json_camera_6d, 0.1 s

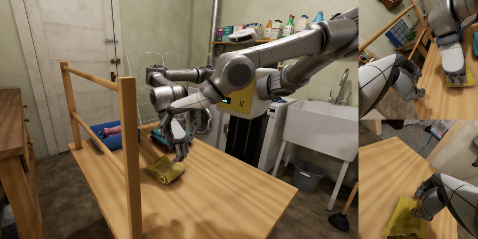R -14 137 683, -13 89 44, 65 41 -64, 36, tips 14 25 134, 25 77 135, 7 77 135, -11 77 131. L 0 51 501, -13 93 36, 98 18 -10, 34, tips 14 -26 134, 25 -76 135, 7 -76 135, -12 -76 131. Base. Camera 1252, 4 -94 -34
{"right": {"position": [-0.014, 0.137, 0.683], "rotation": [0.753, -0.198, 0.628, 0.645, 0.411, -0.644], "gripper": 0.036, "thumb": [0.014, 0.025, 0.134], "index": [0.025, 0.077, 0.135], "middle": [0.007, 0.077, 0.135], "ring": [-0.011, 0.077, 0.131]}, "left": {"position": [0.000, 0.051, 0.501], "rotation": [0.157, -0.335, 0.929, 0.979, 0.177, -0.102], "gripper": 0.034, "thumb": [0.014, -0.026, 0.134], "index": [0.025, -0.076, 0.135], "middle": [0.007, -0.076, 0.135], "ring": [-0.012, -0.076, 0.131]}, "base": [0.000, 0.000, 0.000]}

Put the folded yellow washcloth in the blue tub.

{"right": {"position": [-0.014, 0.141, 0.681], "rotation": [0.735, -0.206, 0.646, 0.663, 0.418, -0.622], "gripper": 0.036, "thumb": [0.014, 0.024, 0.134], "index": [0.025, 0.077, 0.135], "middle": [0.007, 0.077, 0.135], "ring": [-0.011, 0.078, 0.131]}, "left": {"position": [0.000, 0.051, 0.501], "rotation": [0.157, -0.335, 0.929, 0.979, 0.176, -0.102], "gripper": 0.034, "thumb": [0.014, -0.026, 0.134], "index": [0.024, -0.076, 0.135], "middle": [0.006, -0.076, 0.135], "ring": [-0.012, -0.076, 0.131]}, "base": [0.000, 0.000, 0.000]}
